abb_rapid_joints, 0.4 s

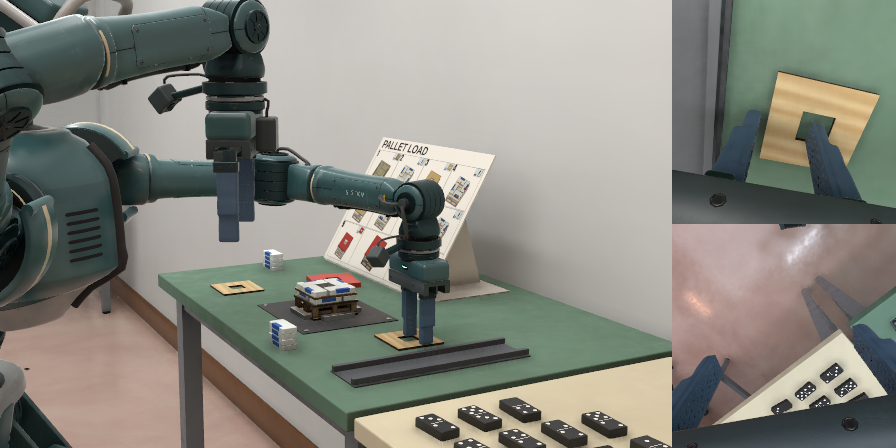R joints 146 50 -115 111 -51 98 -124, 353 -221 272, 0 0 -100, 0 100 0, 110. L joints 86 30 -89 70 -93 88 -112, 571 192 22, 0 0 -100, -47 88 0, 40. Torso joints 301. Base. Camera 508 -1239 456, -5 98 -18, 100 5 0
T_ROB_R: MoveAbsJ [146.5,50.4,-114.8,111.3,-51.1,97.7,-124.3], vmax, fine, tool0;
T_ROB_R: g_MoveTo 110.0;
T_ROB_L: MoveAbsJ [86.5,30.4,-88.9,70.2,-92.6,88.1,-112.4], vmax, fine, tool0;
T_ROB_L: g_MoveTo 39.6;
Set_torso [300.7];
Set_base [0.0,0.0,0.0];

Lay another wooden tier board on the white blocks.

T_ROB_L: MoveAbsJ [85.7,30.4,-89.1,70.1,-93.1,87.2,-112.4], vmax, fine, tool0;
Set_base [0.2,-0.1,0.0];
